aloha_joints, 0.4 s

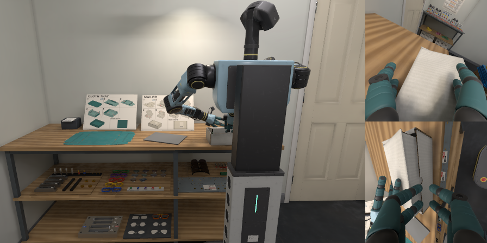R joints 102 0 -128 124 50 -73 -43, 356 2 123, 54 1 -84, -84 0 -54, 12, tips 19 -14 131, 19 14 131, -19 14 131, -19 -14 131. L joints 48 30 -71 68 130 -48 23, 523 2 106, 6 -91 -41, -90 -22 37, 112, tips 18 66 131, 19 -66 131, -19 -66 131, -19 65 131. Torso joints 792. Base. Camera -988 345 514, 97 -4 -25, -4 -100 1
[0.837, 0.526, -1.234, 1.179, 2.268, -0.832, 0.396, 1.00, 0.018, 0.066, 0.131, 0.019, -0.066, 0.131, -0.019, -0.066, 0.131, -0.019, 0.065, 0.131, 1.786, -0.006, -2.232, 2.158, 0.876, -1.278, -0.744, 0.10, 0.019, -0.014, 0.131, 0.019, 0.014, 0.131, -0.019, 0.014, 0.131, -0.019, -0.014, 0.131, 0.792, 0.000, 0.000, 0.000]

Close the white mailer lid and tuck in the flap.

[0.845, 0.528, -1.245, 1.191, 2.245, -0.818, 0.392, 1.00, 0.018, 0.066, 0.131, 0.019, -0.066, 0.131, -0.019, -0.065, 0.131, -0.019, 0.064, 0.132, 1.800, 0.031, -2.232, 2.178, 0.888, -1.258, -0.757, 0.11, 0.019, -0.014, 0.131, 0.019, 0.014, 0.131, -0.019, 0.015, 0.131, -0.019, -0.014, 0.131, 0.792, 0.000, 0.000, 0.000]
